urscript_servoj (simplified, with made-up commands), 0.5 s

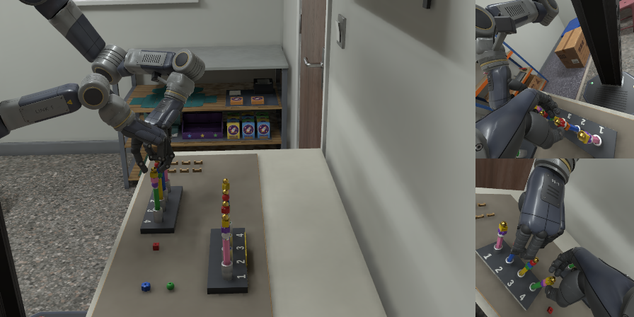R joints 51 -13 -62 109 -7 -66 -8, 411 -82 937, 0 0 -100, 97 26 0, 24, tips 15 27 124, 24 66 126, 7 67 126, -10 40 65, -22 39 59. L joints 17 40 -56 69 69 -96 -93, 411 29 937, 0 0 -100, 63 77 -1, 25, tips 16 -27 124, 23 -66 125, 6 -67 125, -10 -40 66, -21 -40 59. Torso joints 729. Base. Camera 631 -1271 1462, -1 92 -39, 100 0 -3
right: servoj([0.8860, -0.2333, -1.0795, 1.9092, -0.1278, -1.1511, -0.1367])
right: rq_move(190)
right: set_thumb([0.015, 0.027, 0.124])
right: set_index([0.024, 0.066, 0.126])
right: set_middle([0.007, 0.067, 0.126])
right: set_ring([-0.010, 0.040, 0.065])
right: set_little([-0.022, 0.039, 0.059])
left: servoj([0.3029, 0.6914, -0.9741, 1.1978, 1.2068, -1.6789, -1.6263])
left: rq_move(189)
left: set_thumb([0.016, -0.027, 0.124])
left: set_index([0.023, -0.066, 0.125])
left: set_middle([0.006, -0.067, 0.125])
left: set_ring([-0.010, -0.040, 0.066])
left: set_little([-0.021, -0.040, 0.059])
set_torso([0.729])
set_base([0.000, 0.000, 0.0000])

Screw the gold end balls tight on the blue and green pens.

right: servoj([0.9127, -0.1559, -1.1294, 1.9364, -0.0997, -1.2232, -0.0787])
right: rq_move(191)
right: set_middle([0.007, 0.066, 0.125])
right: set_little([-0.021, 0.039, 0.059])
left: servoj([0.3163, 0.7125, -0.9561, 1.2477, 1.2119, -1.7159, -1.5668])
left: rq_move(190)
left: set_ring([-0.010, -0.041, 0.065])
set_base([0.000, 0.000, -0.0002])
